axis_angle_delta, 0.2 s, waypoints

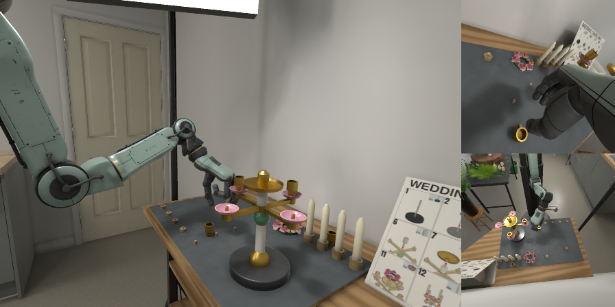R 604 0 978, 0 0 -100, 71 -71 0, 42, tips 19 26 149, 31 87 150, 8 87 150, -13 49 80. Base. Camera 211 -643 1277, 55 82 -18, 83 -55 3

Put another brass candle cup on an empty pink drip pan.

position: -2.5 0.4 -3.1; rotation: 0.46 0.54 -0.71 0.7; gripper: 4.2; thumb: 0.0 -0.1 0.0; index: 0.0 0.0 0.0; middle: 0.0 0.0 0.0; ring: 0.0 0.0 -0.1
base: 0.0 0.0 0.0
